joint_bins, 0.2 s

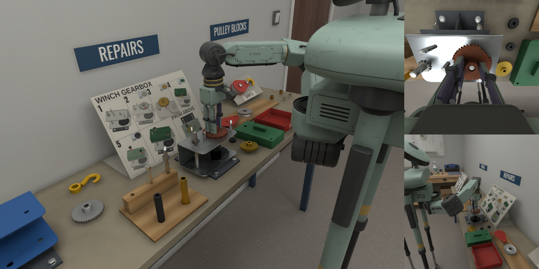R joints 71 112 -68 125 -59 94 -122, 573 -7 136, 0 0 -100, 2 -100 0, 31. Torso joints 571. Base. Camera 37 610 536, 62 -63 -47, -73 -68 -5

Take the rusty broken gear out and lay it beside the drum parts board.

128 128 127 128 128 128 128 42 128 128 128 128
